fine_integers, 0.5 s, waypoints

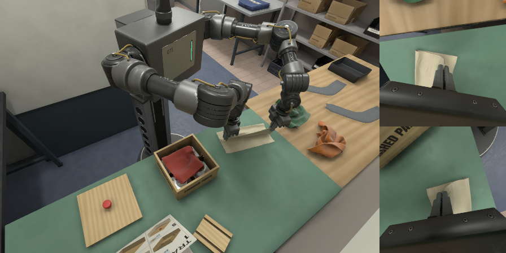R 436 -14 911, 0 0 -100, -79 61 0, 2. L 596 188 913, 0 0 -100, 76 -65 0, 2. Base. Camera 614 -568 1639, -37 52 -77, 79 62 4
43646,-1380,91137,13840,-28200,4,205,59576,18759,91252,28492,13226,3,219,0,0,0

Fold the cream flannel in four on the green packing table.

43567,-1199,91474,14068,-28042,55,42,59478,19326,91621,28206,13882,27,0,5,0,-4
